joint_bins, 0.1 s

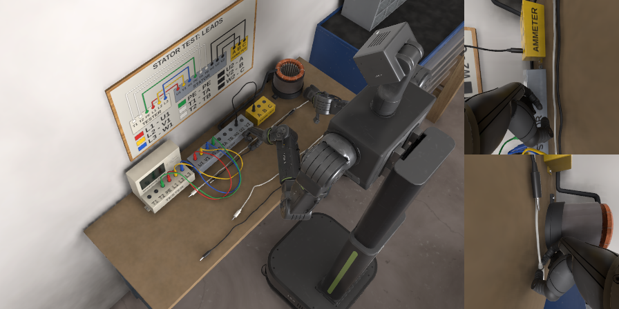R joints -8 24 -22 100 -35 -63 21, 430 -316 853, 7 -68 -73, 99 10 0, 3, tips 15 28 90, 15 51 91, 5 37 59, -8 34 52, -18 33 47. L joints 4 5 -44 91 -45 -68 14, 462 76 874, 29 63 -72, -91 41 0, 8, tips 15 -24 90, 15 -54 92, 5 -37 62, -8 -34 56, -18 -33 50. Torso joints 879. Base. Camera -181 824 2383, 37 -38 -85, -72 -70 1

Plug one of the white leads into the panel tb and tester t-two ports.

128 128 128 128 128 128 128 25 128 128 128 128 128 128 128 128 128 128 128 128 128 128 128 128 128 128 128 128 128 128 27 128 128 128 128 128 128 128 128 128 128 128 128 128 128 128 128 128 128 128
